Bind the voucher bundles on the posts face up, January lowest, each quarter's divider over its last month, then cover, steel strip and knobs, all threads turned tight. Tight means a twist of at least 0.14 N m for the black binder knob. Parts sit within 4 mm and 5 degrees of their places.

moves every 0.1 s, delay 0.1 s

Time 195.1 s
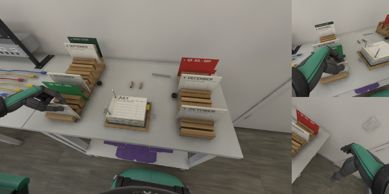C554 R615556299500600501514499599096t515488623i521606624m504606625r487607622l472604602e627538197 L422593307549587509494513401005t515463625i524444626m506444626r490460566l478461559e382535199 E508545

Lt501488495i498505497m500503497r500500497l501499498
Lt502483494i498506497m499505496
L500500500r500500497l501499497
Lt502486495i498507497r500500497
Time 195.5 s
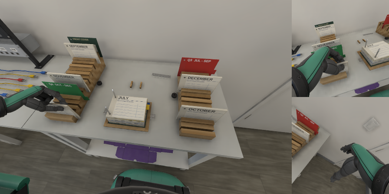C554 R615556299500600501514499599096t515488623i521606624m504606625r487607622l472604602e627538197 L422593307549587508494513401003t515462624i524444625m506444625r490460564l479460558e382535199 E508545

Lm500506497l500500498
Lr500500497l500500498
hold
L500498500r499500497l500499498
L500487500
L500474500499500500500r500499498l500499498
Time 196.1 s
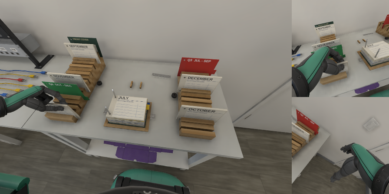C554 R615556299500600501514499599096t515488623i521606624m504606625r487607622l472604602e627538197 L422593307549587509494513401003t515461624i523444625m506444625r490460559l479460554e382535199 E508545

L500466500495500501500
L500466501490501501500
L502469503486501502500t501487495i499507498r499499499l500499499
L504473504483501503500
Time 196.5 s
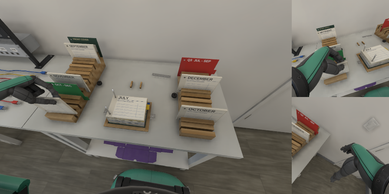C554 R615556299500600501514499599096t515488623i521606624m504606625r487607622l472604602e626538197 L422581307548587502494506400003t515461624i523444625m506444625r490459557l478459552e382532199 E508545

L511478505481500504500
L519483507481500504500r500499499
L527489508481501503500
L532494509481501503500
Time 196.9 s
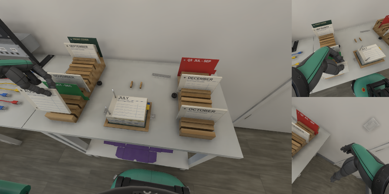C554 R615556299500600501514499599096t515488623i521606624m504606625r487607622l472604602e627538197 L427572308544587479493480402003t514462624i523445625m506444625r490458556l478458551e377527214 E508545

L536496510481500504500
L537497510482500504500
L537497510482501503500
L537498510482501503500
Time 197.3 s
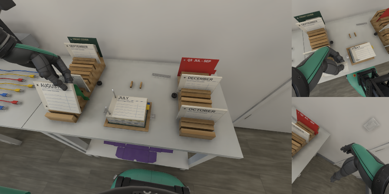C554 R615556299500600501514499599096t515488623i521606624m504606625r487607622l472604602e627538197 L441569311541580456494454411003t514462624i523445625m506443625r490457556l478458551e374530239 E508545

L537499510482501504500
L537500509481501504500t503486496i499505498m499508497
L536502509481500503500
L535504508482500503500e530511547
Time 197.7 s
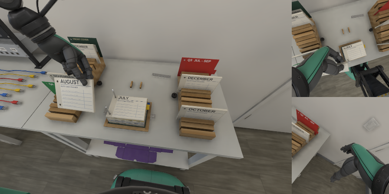C554 R615556299500600501514499599096t515488623i521606624m504606625r487607622l472604602e627538197 L456569314537567435496432427003t513462624i523446625m506443625r490457556l478458551e381539265 E508545

L534507508482501504500e532507543
L533509508482501504500
L532512508481500503500
L531514507482500503500
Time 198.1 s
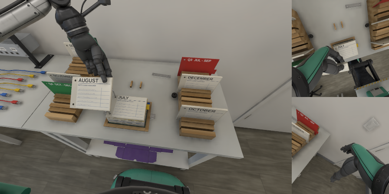C554 R615556299500600501514499599096t515488623i521606624m504606625r487607622l472604602e627538197 L470570317533549419499414448003t513461624i523446625m506443626r490457556l478458551e395542284 E508545

L530516506482500503500
L530517506482500503500
L530518506481500503500t504486495m500509495e540505522
L529517506482501503500e541502520
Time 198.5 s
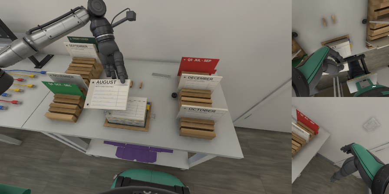C554 R615556299500600501514499599096t515488623i521606624m504606625r487607622l472604602e627538197 L483576320532526409502404473003t513461624i523446625m506443626r490457556l478458551e410548295 E508545

L526514505484500503500e538501516
L521512504487500503500e533501512
L512506502493500502500e520499506
hold
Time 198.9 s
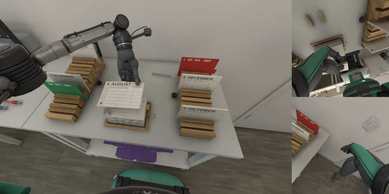C554 R615556299500600501514499599096t515488623i521606624m504606625r487607622l472604602e626538196 L494582322530505405506400497002t514462624i523446625m506443625r490457556l478458551e426548302 E508545

hold
L499500500
hold
hold
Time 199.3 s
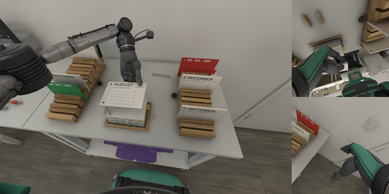C554 R615556299500600501514499599096t515488623i521606624m504606625r487607622l472604602e627538197 L495582322530503405507400499002t514462624i523446625m506443625r490457556l478458551e428549303 E508545

hold
hold
L499503500498499501500t505486495i500504499
L499506500496498502500
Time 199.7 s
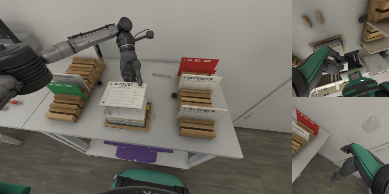C554 R615556299500600501514499599096t515488623i521606624m504606625r487607622l472604602e627538197 L495582322530503405507400499002t514462624i523446625m506443625r490457556l478458551e428548303 E508545

L499508500496498503500
L499508500497498503500
L500508500498498502500
L500508500
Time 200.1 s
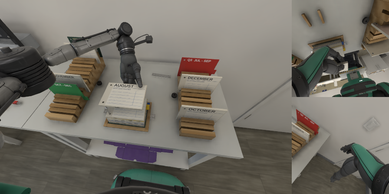C554 R615556299500600501514499599096t515488623i521606624m504606625r487607622l472604602e626538196 L495586322533499406510401504003t515461624i524445626m506443625r490457556l478458551e429550303 E508545

L500508500
L500508500
L500507499500499500500
L500507499500498500500
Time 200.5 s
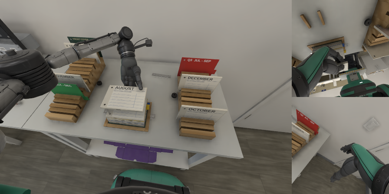C554 R615556299500600501514499599096t515488623i521606624m504606625r487607622l472604602e627538197 L495589322534499406510401505003t515461624i524445626m506443625r490457556l478458551e430552302 E508545

L499508500
L500508500
L501505500500501500500
L501502500500502500500
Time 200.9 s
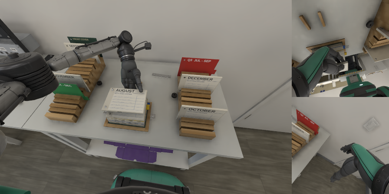C554 R615556299500600501514499599096t515488623i521606624m504606625r487607622l472604602e627538197 L495593322535499406510401505003t515461624i524445626m506443625r490457556l478458551e430553302 E508545

L500500500500502501500
L500500500500502501500
hold
hold
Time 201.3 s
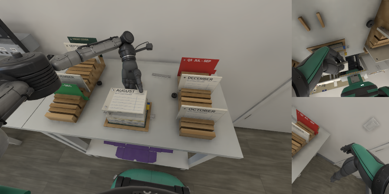C554 R615556299500600501514499599096t515488623i521606624m504606625r487607622l472604602e627538197 L495593322533499405511401505003t515461624i524445626m506443625r490457556l478458551e431553302 E508545

hold
L500503499499500494500
L500506499498500488500
L500506500498500487500
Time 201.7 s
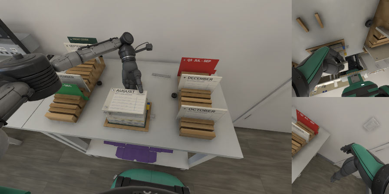C554 R615556299500600501514499599096t515488623i521606624m504606625r487607622l472604602e626538197 L495594322532497405505400505003t515461624i524445626m506443625r490457556l478458551e431554302 E508545

L500502500498500489500i498506498m499508497
L500500500499500493500
hold
hold
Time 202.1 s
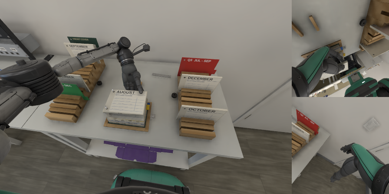C554 R615556299500600501514499599096t515488623i521606624m504606625r487607622l472604602e627538197 L495595322531491406492401507003t515462624i524445626m506444625r490457556l478458551e431558301 E508545

hold
L500500499500500499500
L500500499499500498500
L500500499499500498500
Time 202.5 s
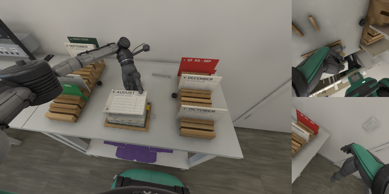C554 R615556299500600501514499599096t515488623i521606624m504606625r487607622l472604602e627538197 L495595322531491406491401507003t515462624i524445626m506444625r490457556l478458551e430558301 E508545

L501500499499500498500m500506497
L501500499500500498500
L501500499500500498500
hold
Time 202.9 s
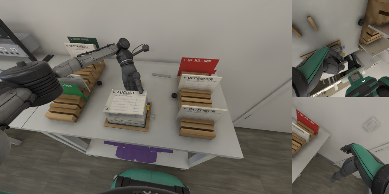C554 R615556299500600501514499599096t515488623i521606624m504606625r487607622l472604602e627538197 L495595322531489406488401507002t515462624i524445626m506445625r490457556l478458551e430558301 E508545

hold
L501499500499500498500t502485495
hold
L500500500499500498500
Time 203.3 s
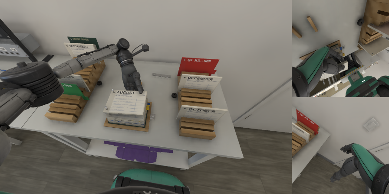C554 R615556299500600501514499599096t515488623i521606624m504606625r487607622l472604602e627538197 L495595322531488406486401508003t515462625i524445626m506445625r490457556l478458551e430559301 E508545

L500500500500500497500
L500499500500500497500
L500499500500500498500
hold
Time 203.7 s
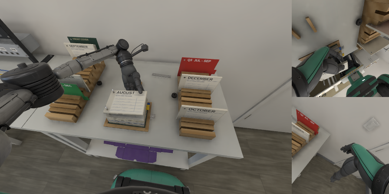C554 R615556299500600501514499599096t515488623i521606624m504606625r487607622l472604602e627538197 L495595322531487406483402508003t515462625i524445626m506445625r490457556l478458551e430559300 E508545

L500500500
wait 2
Lt501492498i500503499m500502499
Lt499500500i500501500m500501500
L500500501t500501500i500499500m500499500
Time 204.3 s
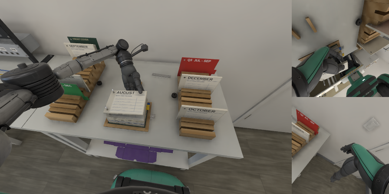C554 R615556299500600501514499599096t515488623i521606624m504606625r487607622l472604602e627538197 L495595322531487406482402508003t515463625i524445626m506445625r490457556l478458551e430559300 E508545

Lt500501500i500498500m500498500
Lt501501500i500497500m500497500
Lt501502500i500497500m500497500
Lt500505499i500494500m500493500r500500503l501502502
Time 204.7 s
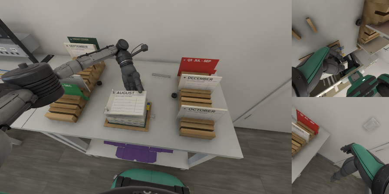C554 R615556299500600501514499599096t515488623i521606624m504606625r487607622l472604602e627538197 L495595323531487406482402508007t515465625i524442626m506443625r490457556l478458551e431559300 E508545

Lm500492500r500501503l500501503
Li500497500m500491501r500502507l501502505
Lt500501500m500491502r500500504l500501504
Lm500491502r500500504
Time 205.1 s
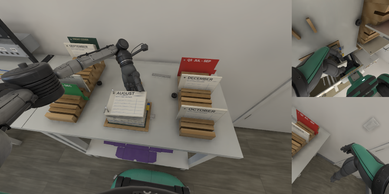C554 R615556299500600501514499599096t515488623i521606624m504606625r487607622l472604602e627538197 L495595323530487406482402508016t515469624i524437626m506440623r490459560l478460554e431559301 E508545

Lm500491502r500500502l500500502
L500501504503500499500m500491503r500500502
L501499511510500498500m501491503r500500502l501500502e498491503
L502496516516500497500m501492502e495486504
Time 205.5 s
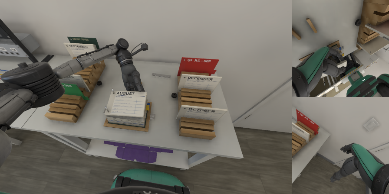C554 R615556299500600501514499599096t515488623i521606624m504606625r487607622l472604602e627538197 L495595324530488405482402506018t515469624i524437626m506436624r490459564l478460558e431559301 E508545

L500491516519500497500m500498500r500501501
L496484512520498498500m500506499r500501501l500501501
L491475506520497499500m500507499
L487469503519496499500m500506499
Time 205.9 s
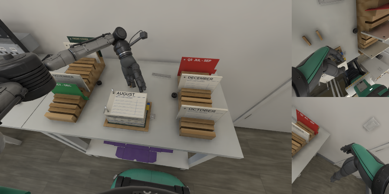C554 R615556299500600501514499599096t515488623i521606624m504606625r487607622l472604602e626538196 L495592329531511406479404481021t515469624i524437626m507431626r490460566l479461559e426553301 E508545

L484467503519496499500
L482469506519497499500
L479473512519497499500
L475477519519497499500
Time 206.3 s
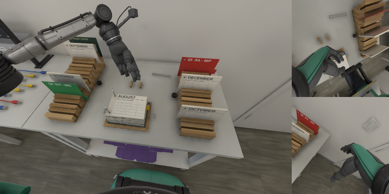C554 R615556299500600501514499599096t515488623i521606624m504606625r487607622l472604602e627538197 L489580332536537414479414454018t515469624i524437626m507437625r490460566l478461560e411545296 E508545

L470480527519496499500
L467482533519496499500e483487489
L465484535519497499500e485489489
L464485536519497499500e487491490
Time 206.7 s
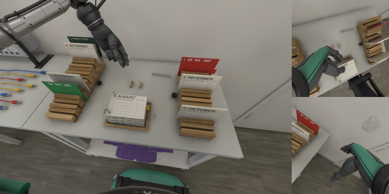C554 R615556299500600501514499599096t515488623i521606624m504606625r487607622l472604602e627538197 L477572343541558430482430431018t515469624i524437626m507437625r490460566l478461560e403540292 E508545

L465486535519497499500
L465486535520496499500
L465485535520496499500
L464486535519496499500
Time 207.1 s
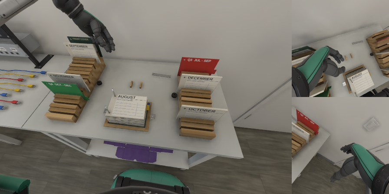C554 R615556299500600501514499599096t515488623i521606624m504606625r487607622l472604602e627538197 L462566358545575451485452414018t515469624i524437626m507437625r490460566l478461560e398537288 E508545

L465487534519497499500
L466491530520497499500
L468498523520496499500
L470507515519496499500
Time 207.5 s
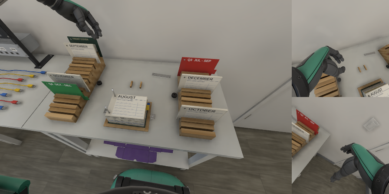C554 R615556299500600501514499599096t515488623i521606624m504606625r487607622l472604602e627538196 L447561373547585475489478403018t515469624i524437626m507437625r490460566l478461560e394537284 E508545

L472513508519496498500
L474517504518497499500
L478518501516497499500
L485513500512498499500
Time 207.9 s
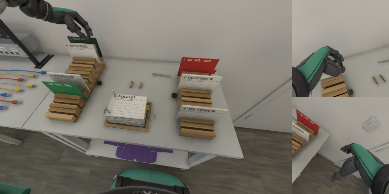C554 R615556299500600501514499599096t515488623i521606624m504606625r487607622l472604602e627538197 L435566379549587502494505400018t515469624i524437626m507437625r490460566l478461560e386541274 E508545

L493506500
L499501500
hold
hold
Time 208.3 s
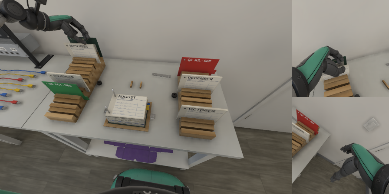C554 R615556299500600501514499599096t515488623i521606624m504606625r487607622l472604602e627538197 L431569380549586512496516401018t515469624i524437626m507437625r490460566l478461560e383542269 E508545

hold
L501507499
L502514499500500499500
L502518499e499500498
L501517500
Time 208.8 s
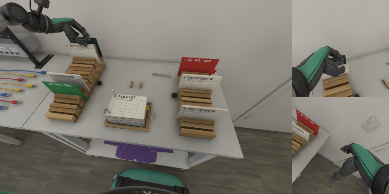C554 R615556299500600501514499599096t515488623i521606624m504606625r487607622l472604602e627538197 L432572379550586512496516401018t515469624i524437626m507437625r490460566l478461560e383542269 E508545

L500510500
hold
hold
Lt500498500i500504500m500503500
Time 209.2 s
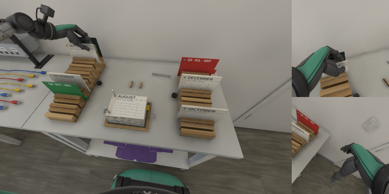C554 R615556299500600501514499599096t515488623i521606624m504606625r487607622l472604602e627538197 L432577379550586512496516401018t515469624i524437626m507437625r490460566l478461560e383542269 E508545

Lt500495500i500507500m500505500
Li500507499m500505500
L500500500t500495500i500507499m500505500
Lt500496500i500506500m500505500
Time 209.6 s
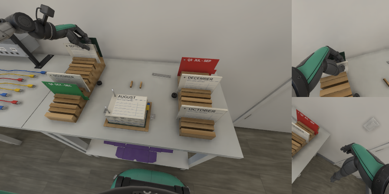C554 R615556299500600501514499599096t515488623i521606624m504606625r487607622l472604602e627538197 L432577379550586512496516401008t515465624i524443626m507442625r490460566l478461560e383542269 E508545

Lt500495500i499500500m500505500
Lt500497499i499502499m500501499
Lt501492497i498505498m499503498r500500498l501499498
Lt501487495i498508497m499506496r500500497
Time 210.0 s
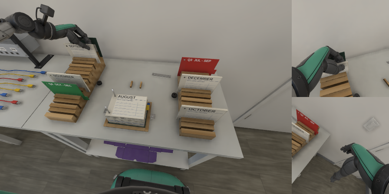C554 R615556299500600501514499599096t515488623i521606624m504606625r487607622l472604602e627538197 L432577379550586512496516401004t515463625i524444626m507444626r490460566l478461560e383542269 E508545

Lt501486495i498509497m499507497r500500497l501500497
Lm499508497r500500497l501500497
Lr500500497
Lr500500497l500500498
Lr500500497l500500498
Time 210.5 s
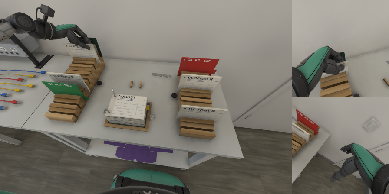C554 R615556299500600501514499599096t515488623i521606624m504606625r487607622l472604602e627538197 L432577379550586512496516401002t515462624i523445626m506445625r490460561l479461555e383542269 E508545

hold
Lr500499497l500499498
L500498499
L500487499
L500473500r499499499l500499499
